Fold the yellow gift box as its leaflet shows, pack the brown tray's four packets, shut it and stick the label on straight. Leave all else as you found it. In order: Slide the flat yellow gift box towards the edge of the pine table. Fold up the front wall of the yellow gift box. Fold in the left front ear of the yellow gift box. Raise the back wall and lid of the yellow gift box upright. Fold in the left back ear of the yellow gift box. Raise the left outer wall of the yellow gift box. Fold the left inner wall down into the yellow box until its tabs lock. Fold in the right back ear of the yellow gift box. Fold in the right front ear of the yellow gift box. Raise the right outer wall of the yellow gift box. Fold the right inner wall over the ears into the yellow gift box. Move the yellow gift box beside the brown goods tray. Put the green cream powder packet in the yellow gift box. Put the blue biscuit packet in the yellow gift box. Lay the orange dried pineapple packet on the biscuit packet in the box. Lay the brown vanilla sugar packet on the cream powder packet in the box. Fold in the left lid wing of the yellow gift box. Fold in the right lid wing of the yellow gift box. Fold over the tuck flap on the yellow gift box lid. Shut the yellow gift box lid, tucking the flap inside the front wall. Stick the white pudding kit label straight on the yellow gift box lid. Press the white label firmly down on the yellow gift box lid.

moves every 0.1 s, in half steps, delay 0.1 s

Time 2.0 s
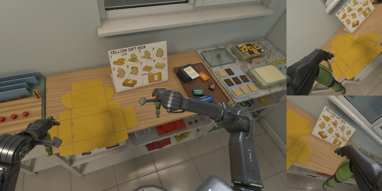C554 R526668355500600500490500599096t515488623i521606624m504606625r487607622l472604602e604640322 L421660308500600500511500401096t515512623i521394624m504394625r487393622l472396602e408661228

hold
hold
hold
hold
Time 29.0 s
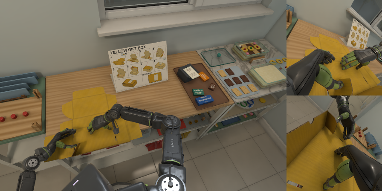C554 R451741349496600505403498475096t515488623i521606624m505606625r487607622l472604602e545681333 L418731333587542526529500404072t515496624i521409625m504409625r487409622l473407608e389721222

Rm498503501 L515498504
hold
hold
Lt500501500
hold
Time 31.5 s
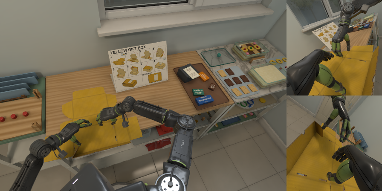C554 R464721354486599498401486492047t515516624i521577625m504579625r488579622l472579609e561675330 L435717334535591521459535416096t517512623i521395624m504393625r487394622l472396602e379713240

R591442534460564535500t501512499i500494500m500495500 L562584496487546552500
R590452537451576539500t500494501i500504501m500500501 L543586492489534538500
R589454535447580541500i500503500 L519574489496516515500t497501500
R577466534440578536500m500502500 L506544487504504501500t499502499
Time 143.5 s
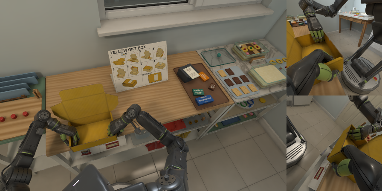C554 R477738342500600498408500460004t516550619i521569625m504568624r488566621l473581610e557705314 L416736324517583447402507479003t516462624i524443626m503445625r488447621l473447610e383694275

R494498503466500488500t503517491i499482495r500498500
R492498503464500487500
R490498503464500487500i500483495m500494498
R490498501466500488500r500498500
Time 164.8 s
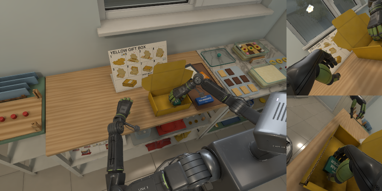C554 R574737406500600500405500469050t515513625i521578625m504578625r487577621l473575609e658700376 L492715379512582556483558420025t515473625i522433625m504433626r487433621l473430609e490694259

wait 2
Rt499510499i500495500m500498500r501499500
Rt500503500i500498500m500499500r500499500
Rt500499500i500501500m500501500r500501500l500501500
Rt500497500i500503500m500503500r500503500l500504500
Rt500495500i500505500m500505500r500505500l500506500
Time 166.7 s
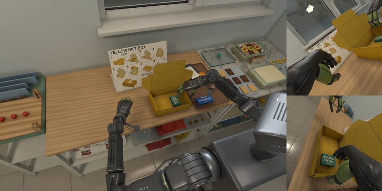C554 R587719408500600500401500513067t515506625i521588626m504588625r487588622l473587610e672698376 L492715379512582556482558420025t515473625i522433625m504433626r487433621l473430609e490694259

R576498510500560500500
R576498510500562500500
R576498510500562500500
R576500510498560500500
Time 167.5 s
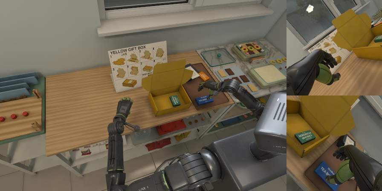C554 R620719413500600500451500587067t515506625i521588626m504588625r487588622l473587610e696701363 L492715379512582556482558420025t515473625i522433625m504433626r487433621l473430609e490694259

R541512505500530500500
R514502500500510500500
hold
hold
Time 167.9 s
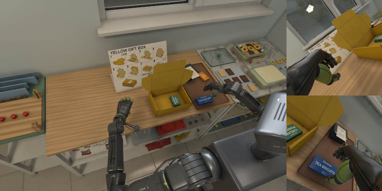C554 R628722414499600500469500595067t515506625i521588626m504588625r487588622l473587610e700701359 L492715379512582556483558420025t515473625i522433625m504433626r487433621l473430609e490694259

hold
hold
R502526500t500497500i500504500m500504500r500504500l499507498
R502552500
R502564498
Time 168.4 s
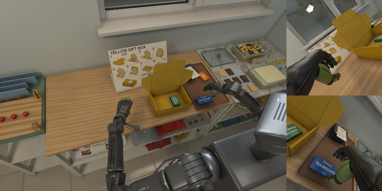C554 R627724414500600500468500595069t515505625i521589626m504589625r487589622l473588609e700702358 L492715379512582556483558420025t515473625i522433625m504433626r487433621l473430609e490694259

R502558498
R502548498
R502534498
R502518500
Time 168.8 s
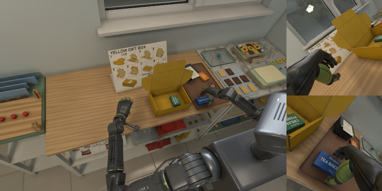C554 R627737414500600500468500595074t515503625i521592626m504591625r487592622l472593608e700706353 L492715379512582556482557420025t515473625i522433625m504433626r487433621l473430609e490694259

hold
hold
hold
Rt500504500i500496500m500495500r500495500l500495501
hold
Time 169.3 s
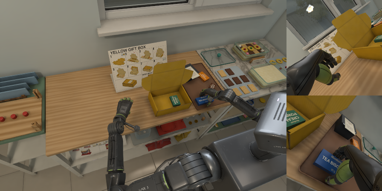C554 R627739414500600500468500595074t515503625i521592626m504591625r487592622l472593608e700706352 L492715379512582556482557420025t515473625i522433625m504433626r487433621l473430609e490694259

Ri500496500m500495500r500495500l500494501
Rt500503500i500496500m500495500r500495500l500499499
Rt500503500i500496500m500495500r500495500l499501499
Rt500503500i500496500m500495500r500495500l499503498
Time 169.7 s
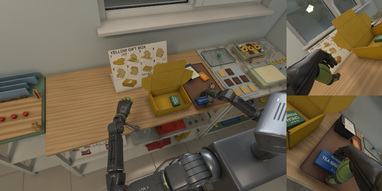C554 R627739414500600500468500595064t515507625i521586626m504585625r487586622l473583611e700706352 L492715379512582556482558420025t515473625i522433625m504433626r487433621l473430609e490694259

Rt500503500i500496500m500495500r500495500l499503498
Rt500504500i500496500m500495500r500495500l499504498
Rt500504500i500495500m500495500r500495500l499508498
Rt500499500i500495500m501500500r500495500
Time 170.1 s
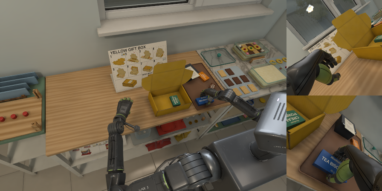C554 R627739414500600500468500595055t515511625i521581626m504579625r487579622l473582611e700706352 L492715379512582556482557420025t515473625i522433625m504433626r487433621l473430609e490694259

Ri500495500m500501500r501500500
Rt500501500i500499500m500499500r500499500
Rt500508500i500499500m500497500
Rt501513499i500497499m500496499
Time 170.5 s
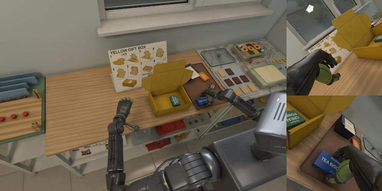C554 R627739414500600500468500595054t515509625i521577626m504579625r488577622l472590609e700706352 L492715379512582556482558420025t515473625i522433625m504433626r487433621l473430609e490694259

Rt501513499i500495499r500498500
Ri500494499m500497499
R502494498i500493499m500495499
R502486498r500497499
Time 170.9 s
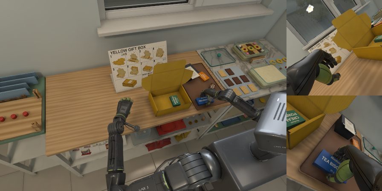C554 R628739414500600500468500595050t516512625i521578625m504577625r487577622l472590609e700706352 L492715379512582556482557420025t515473625i522433625m504433626r487433621l473430609e490694259

R500470500t499512498
R500452500
R494430497500494500500
R483410494500482498500
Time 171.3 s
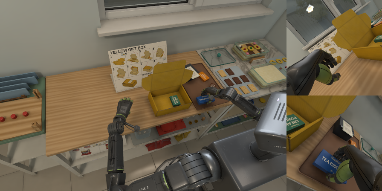C554 R627733414500600500468500595050t516512624i521577625m504576625r487576621l472590609e700705354 L492715379512582556482557420025t515473625i522433625m504433626r487433621l473430609e490694259

R459416493500466498500
R424446490500448500500
R401476487500438500500
R393490486500436500500
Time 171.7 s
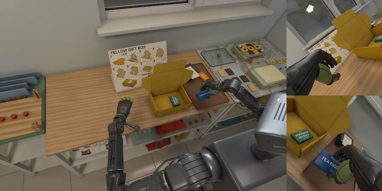C554 R618718412500600500446500584050t515512624i521577625m504576625r487576621l472590609e694701364 L493715379512582556482557420025t515473625i522433625m504433626r487433621l473430609e490694259

R391496486500436502500
R393498486500436502500
R393498486500436502500
R393498486500438502500
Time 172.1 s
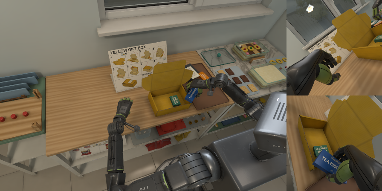C554 R594717410501600500413501548050t515512624i521577625m504576625r487576621l472590609e679699373 L492715379512582556483557420025t515473625i522433625m504433626r487433621l473430609e490694259

R393498486500438500500
R393498486500436500500
R393498486500436502500
R393502486500438502500
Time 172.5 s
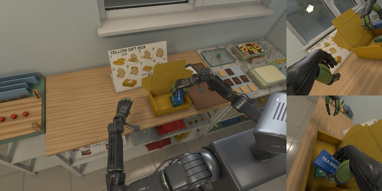C554 R570717407501600500400501502050t515512624i521577625m504576625r487576621l472590609e657694380 L492715379512582556483557420025t515473625i522433625m504433626r487433621l473430609e490694259

R420502488502454502500
R465500494502478502500
R498498500
hold
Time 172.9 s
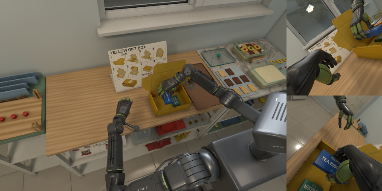C554 R552718404501600500405501469050t515512624i521577625m504576625r487576621l472590609e638687381 L492715379512582556483558420025t515473625i522433625m504433626r487433621l473430609e489694259

hold
hold
R500522498
R500546498t498512499r501498500
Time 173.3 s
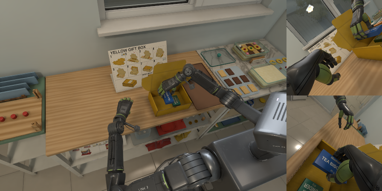C554 R553718405500600500405500469050t515512624i521577625m504576625r487576621l472590609e638687381 L492715379512582556482557420025t515473625i522433625m504433626r487433621l473430609e489694259

R502556498
R502554500
R500552498
R500552498
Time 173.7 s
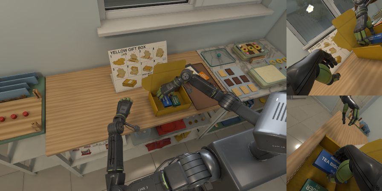C554 R552729405500600500405500469050t514512624i521577625m504576625r488576622l472590609e638692378 L492715379512582556483558420025t515473625i522433625m504433626r487433621l473430609e490694259

R500542498
R502530498
R502514500t501512499
hold
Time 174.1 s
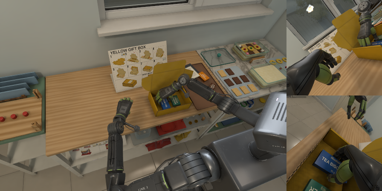C554 R552739404500600500405500469050t514512624i521576625m504576625r488576622l472590609e637695376 L492715379512582556483558420025t515473625i522433625m504433626r487433621l473430609e490694259

hold
Rt500509500i500496500m500497500r500498500
Rt500503500i500499500m500499500r500499500
Rt500499500i500501500m500501500r500501500l500501500
Rt500497500i500503500m500503500r500504500l500503499
Rt500496500i500505500m500505500r500506500l500505498
Rt500491500i500512500m500512500r500512500l500507497
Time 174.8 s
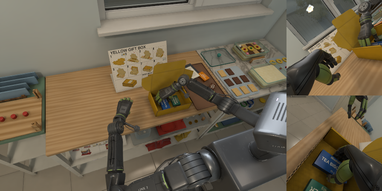C554 R552739404500600500405500469055t514509624i521579625m504579625r488579622l472592608e637695376 L492715379512582556483558420025t515473625i522433625m504433626r487433621l473430609e489694259

Rt500495500i500510500m500510500l500503499
Rl500499500
R504490497t501501500l500497501
R504454497
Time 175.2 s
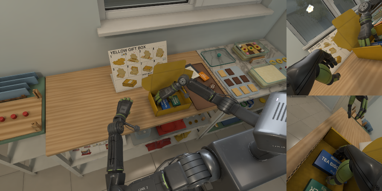C554 R552739404500600500405500469071t514503624i521589625m504589625r488589622l473593608e637695376 L492715379512582556483558420025t515473625i522433625m504433626r487433621l473430609e490694259

R508416499500502500500l500498501
R527406505500512500500
R552420509500522500500l500499500
R577452518500528500500
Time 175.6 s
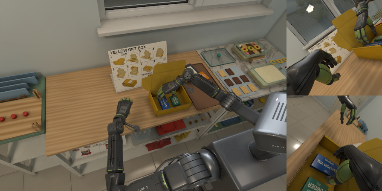C554 R556723405500600501403500475071t515504624i521590625m504589625r488590622l473591609e641692379 L492715379512582556483558420025t515473625i522433625m504433626r487433621l473430609e490694259

R594480522498530500500l500501500e589510504
R600494525498530500500
R602498525500530500500
R602500523500530500500
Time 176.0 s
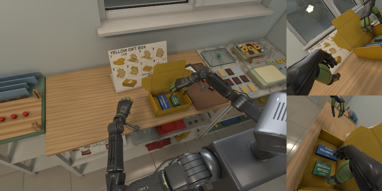C554 R576719411500600500400500498071t515504624i521590625m504590625r488590622l473592608e660694380 L492715379512582556482558420025t515473625i522433625m504433626r487433621l473430609e490694259

R602498523500532500500
R600498527500532500500
R599498531500530500500
R595498536498530500500
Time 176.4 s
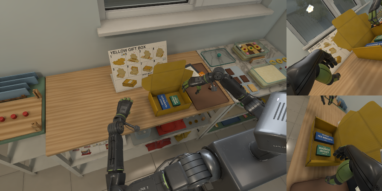C554 R598719417500600501402499522071t515504624i521590625m504589625r488590622l473592608e679695375 L492715379512582556483558420025t515473625i522433625m504433626r487433621l473430609e490694259

R592498542498530500500
R588498553500532500500
R581498564500532498500
R570498574500532498500
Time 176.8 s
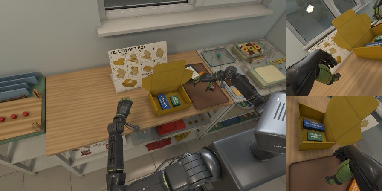C554 R617719427500600500410500544071t515504624i521590625m504589625r488590622l473592608e692694371 L492715379512582556482558420025t515473625i522433625m504433626r487433621l473430609e490694259

R559496583502530500500
R548498589502530500500
R538496594500532500500
R535496596500532500500
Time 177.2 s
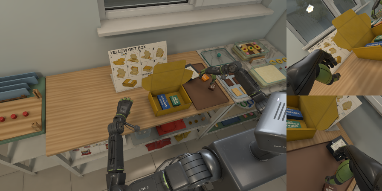C554 R629719446500600500423500564071t515504624i521590625m504589625r488590622l473592608e693690373 L492715379512582556482557420025t515473625i522433625m504433626r487433621l473430609e490694259

R531498597502532500500
R530508593502530500500
R527516581502526500500
R516512548502516500500
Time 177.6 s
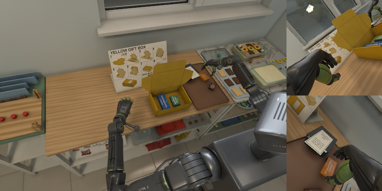C554 R636721467500600499440501580071t515504624i521590625m504590625r488590622l473592608e683685380 L492715379512582556482557420025t515473625i522433625m504433626r487433621l473430609e490694259

R504502516
R500498500
hold
Rt500494500i500506500m500506500r500506500l500505498
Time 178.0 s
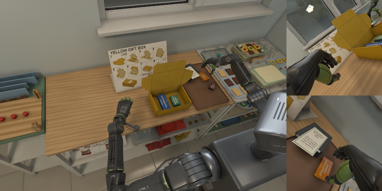C554 R638722471500600500444500583071t515504624i521590625m504590625r488590622l473592608e679683382 L492715379512582556482557420025t515473625i522433625m504433626r487433621l473430609e490694259

R500506500t500484499i500516499m500517500r500514500l500512494
R500512500l499512494
R500514498r500509500l499507496
R502514498r500505500l499504498
